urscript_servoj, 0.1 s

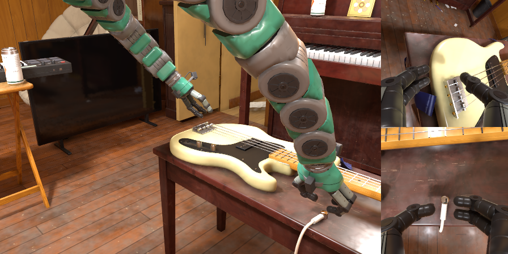R joints -17 29 14 12 33 8 31, 858 -181 545, 42 16 -89, 35 -94 -1, 27, tips 0 -23 129, 12 21 130, -12 21 130. L joints 0 31 19 9 60 18 21, 850 404 590, 58 -39 -71, -2 -88 47, 51, tips 0 35 146, 12 -33 147, -12 -33 147. Camera 308 -663 1001, 38 85 -37, 91 -42 -1
servoj([-0.2921, 0.5106, 0.2375, 0.2101, 0.5812, 0.1396, 0.5396]) # right
rq_move(200) # right
set_thumb([0.000, -0.023, 0.129]) # right
set_index([0.012, 0.021, 0.130]) # right
set_middle([-0.012, 0.021, 0.130]) # right
servoj([-0.0051, 0.5468, 0.3369, 0.1543, 1.0544, 0.3129, 0.3741]) # left
rq_move(151) # left
set_thumb([0.000, 0.035, 0.146]) # left
set_index([0.012, -0.033, 0.147]) # left
set_middle([-0.012, -0.033, 0.147]) # left

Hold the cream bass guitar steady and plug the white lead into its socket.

servoj([-0.2933, 0.5143, 0.2357, 0.2078, 0.5852, 0.1371, 0.5396]) # right
rq_move(201) # right
servoj([0.0001, 0.5503, 0.3302, 0.1516, 1.0569, 0.3117, 0.3929]) # left
